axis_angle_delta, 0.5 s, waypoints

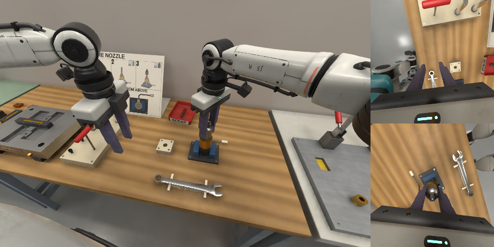R 515 82 126, 0 0 -100, -90 43 0, 37. L 348 298 168, 0 0 -100, 99 14 0, 45. Camera 148 29 499, 69 25 -68, 35 -94 0

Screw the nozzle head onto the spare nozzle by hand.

right position: 0.1 0.0 0.1; rotation: 0.00 0.00 -1.00 61.3; gripper: 0.0
left position: 0.0 0.0 0.0
